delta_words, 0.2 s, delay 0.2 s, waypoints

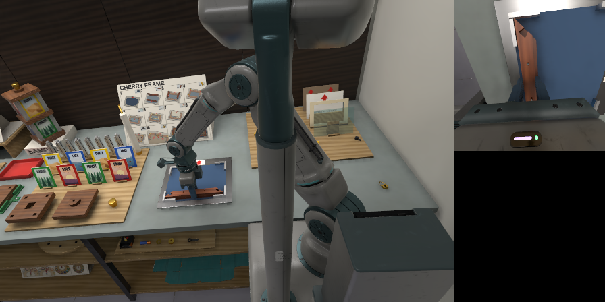R -215 736 689, 0 100 -1, 1 1 100, 24. Base. Camera 768, -8 63 77, 99 13 0

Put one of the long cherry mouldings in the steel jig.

R right 0 open 14
